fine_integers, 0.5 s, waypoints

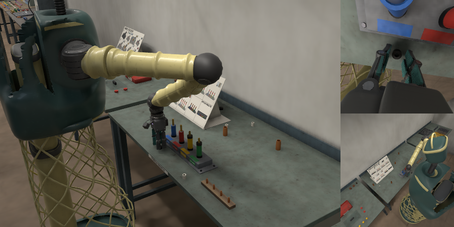R 399 -168 31, 0 0 -100, -1 -100 0, 39. Base. Camera -130 -1696 957, 33 84 -43, 92 -39 -5
39882,-16797,3133,-31412,106,10,3885,0,0,0

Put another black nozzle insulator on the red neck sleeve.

39818,-16785,2012,-31427,109,0,4184,8,0,-4
